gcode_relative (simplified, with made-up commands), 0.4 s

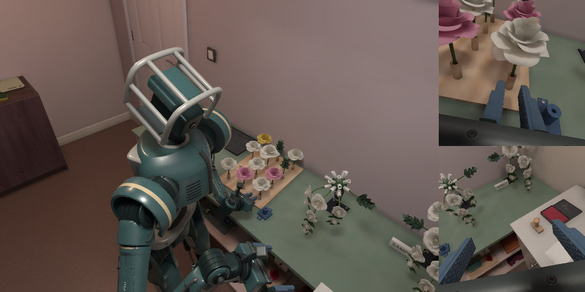R 439 -176 412, 63 59 -51, 68 -73 0, 110. L 227 343 77, 30 86 -40, 94 -33 0, 20. Base. Camera 451 -627 1147, -31 73 -61, 92 40 2

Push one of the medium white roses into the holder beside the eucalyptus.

T2 G91 G1 X1.2 Y4.5 Z-2.2
